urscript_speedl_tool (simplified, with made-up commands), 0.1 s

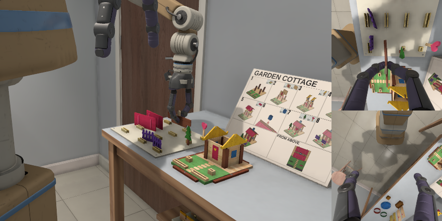R -43 31 436, 0 100 0, 34 0 94, 126, tips 0 -74 146, 0 74 147. L 52 312 1003, -3 100 -2, 79 4 61, 0, tips 0 7 145, 0 -7 147. Base. Camera 417, 1 28 96, 100 -3 0

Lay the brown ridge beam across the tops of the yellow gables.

right: speedl(in_tool([0.000, 0.000, 0.000, 0.00, 0.00, 0.00]), a=5)
right: rq_move(0)
right: set_thumb([0.000, 0.000, 0.000])
right: set_index([0.000, 0.000, 0.000])
left: speedl(in_tool([-0.198, 0.066, -0.044, 0.02, 0.03, 0.07]), a=5)
left: rq_move(255)
left: set_thumb([0.000, 0.000, 0.000])
left: set_index([0.000, 0.000, 0.000])
set_base([0.000, 0.000, 0.00])
